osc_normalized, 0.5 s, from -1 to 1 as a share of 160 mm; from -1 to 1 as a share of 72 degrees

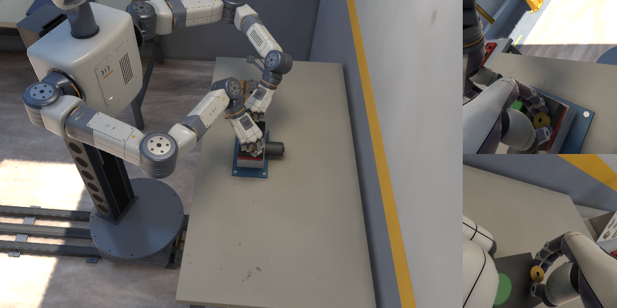R 543 93 105, 1 0 -100, 93 -38 1, 18, tips 13 29 124, 23 63 125, 6 62 125, -10 43 56, -22 42 51. L 492 218 104, 0 0 -100, 22 97 0, 17, tips 16 -31 124, 23 -62 124, 7 -64 125, -10 -43 56, -22 -42 51. Base. Camera 877 -721 1144, -28 57 -77, 89 45 0

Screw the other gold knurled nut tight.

[0.004, 0.000, -0.002, -0.002, 0.006, 0.352, 0.48, -0.039, -0.107, 0.025, 0.008, 0.055, 0.011, -0.001, 0.052, 0.012, 0.000, 0.000, 0.000, -0.002, -0.007, -0.001, 0.003, 0.006, -0.008, 0.005, -0.001, 0.355, 0.51, 0.013, 0.158, 0.046, 0.012, -0.077, 0.021, 0.002, -0.092, 0.028, 0.000, 0.000, 0.000, 0.000, 0.000, 0.000, 0.000, 0.000, 0.000]
